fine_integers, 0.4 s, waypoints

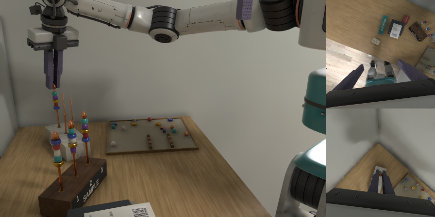R 408 -746 185, 2 -26 -97, -100 -7 0, 12. L 369 -51 403, 0 0 -100, 0 -100 0, 128. Base. Camera 770 158 416, -63 -71 -32, -75 66 0
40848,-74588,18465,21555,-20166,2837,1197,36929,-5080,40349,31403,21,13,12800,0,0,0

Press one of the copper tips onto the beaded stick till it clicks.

40862,-74576,17328,21560,-20172,2808,21,36946,-5112,40335,31407,21,10,12800,4,1,-3
